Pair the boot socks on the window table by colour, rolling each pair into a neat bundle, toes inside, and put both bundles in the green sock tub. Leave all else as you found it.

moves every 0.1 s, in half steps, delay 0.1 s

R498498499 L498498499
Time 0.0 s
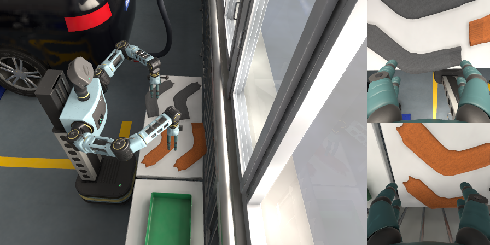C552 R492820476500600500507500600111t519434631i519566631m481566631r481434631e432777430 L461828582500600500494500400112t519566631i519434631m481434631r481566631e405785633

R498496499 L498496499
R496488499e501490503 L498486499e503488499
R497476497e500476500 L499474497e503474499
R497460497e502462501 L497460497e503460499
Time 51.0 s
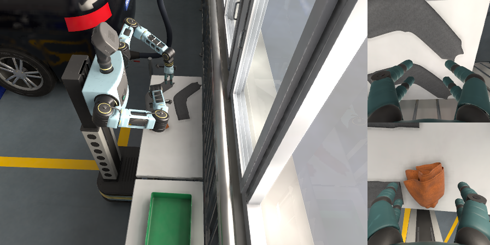C552 R469843532503600493518492402111t519434631i519565632m481565632r481435632e475770459 L482832612500600500509500600058t519537631i519463631m481463631r481537631e418749644

hold
hold
hold
hold
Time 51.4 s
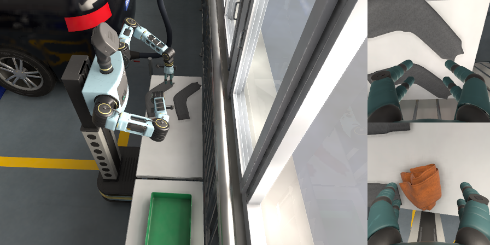C552 R470844529501600500515500401111t519433631i519566631m481566631r481434631e475771455 L482832612500600500509500600058t519537631i519463631m481463631r481537631e418749644

hold
R488510511500488500500
R477524526500478500500
R476542528500478500500
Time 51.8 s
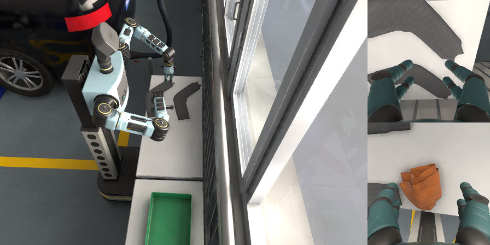C552 R469845530500600500519500402111t519433631i519566631m481566631r481434631e474772457 L482832612500600500509500600058t519537631i519463631m481463631r481537631e418749644

R484554518500486500500
R494564506
R496564501
R498544499
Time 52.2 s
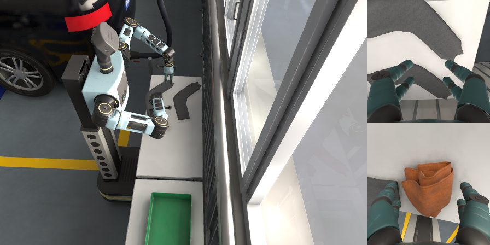C552 R467854533500600499527499404111t519433631i519566631m481566631r481434631e473775461 L482832612500600500509500600058t519537631i519463631m481463631r481537631e418749644

hold
R498504499
hold
hold
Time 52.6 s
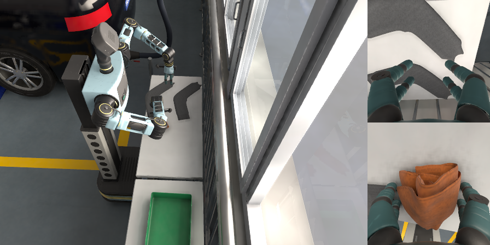C552 R467859534500600500527500404111t519433631i519566631m481566631r481434631e471778462 L482832612500600500509500600058t519537631i519463631m481463631r481537631e418749644

Rt500512500i500488500m500488500r500512500
hold
Rt500511500i500489500m500489500r500512500
Rt500510499i500489499m500490499r500511499
Rt500511500i500489500m500489500r500511500
